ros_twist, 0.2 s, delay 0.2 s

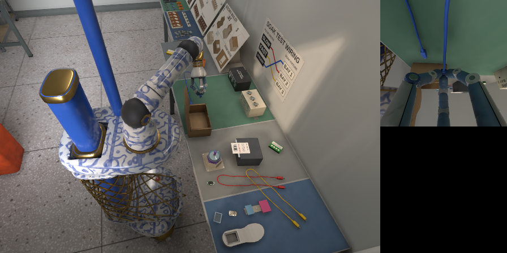R 354 378 874, 10 -60 -80, 92 -25 30, 4, tips 0 -13 145, 11 7 146, -4 2 142. Base. Camera 208 -568 1808, 6 60 -80, 100 -5 4

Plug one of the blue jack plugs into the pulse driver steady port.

twist: {linear: {x: 0.117, y: 0.061, z: 0.011}, angular: {x: -0.03, y: 0.00, z: 1.12}}
gripper: {position: 0.000}
thumb: {thumb_x: 0.005, thumb_y: 0.018, thumb_z: -0.009}
index: {index_x: -0.009, index_y: -0.006, index_z: -0.010}
middle: {middle_x: 0.006, middle_y: -0.002, middle_z: -0.001}
cmd_vel: {linear: {x: 0.000, y: 0.000}, angular: {z: 0.00}}
